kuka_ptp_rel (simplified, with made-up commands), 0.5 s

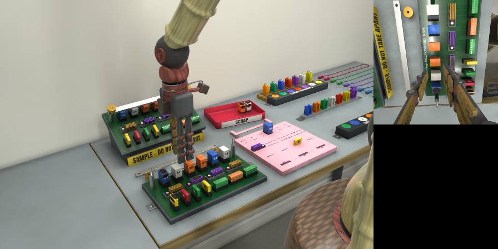R joints -15 8 36 97 0 39 -73, 525 134 105, -1 -1 -100, -100 3 1, 36. Torso joints 258. Base. Camera -160 514 589, 77 -45 -46, -53 -84 -6

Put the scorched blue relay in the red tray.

PTP_REL {A1 -5.02, A2 4.22, A3 0.74, A4 -2.98, A5 -0.36, A6 -1.97, A7 5.31}
